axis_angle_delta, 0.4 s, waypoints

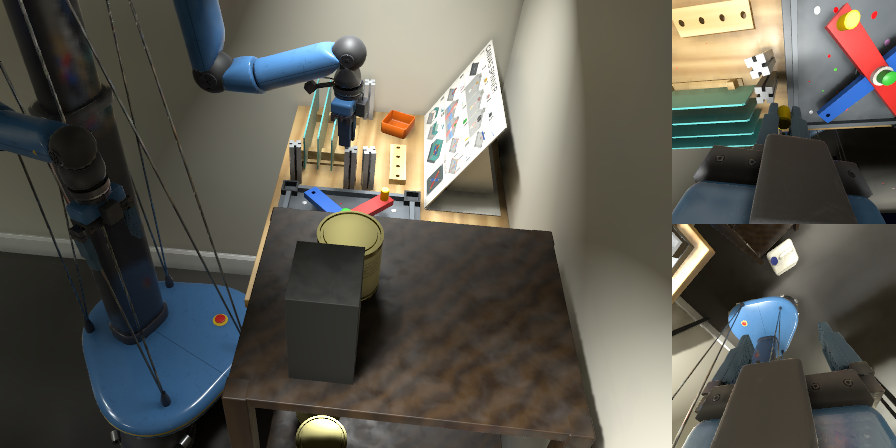R 233 -215 190, 14 0 -99, 0 -100 0, 94. L 394 357 175, 1 1 -100, 21 -98 -1, 18. Base. Camera 1025 -688 1043, -39 62 -69, 84 55 2

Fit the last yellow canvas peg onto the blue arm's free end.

right position: 0.0 0.0 0.0
left position: -1.2 -9.0 -2.2; rotation: -0.99 0.09 0.09 0.4; gripper: 0.9
base: 0.0 0.0 0.0
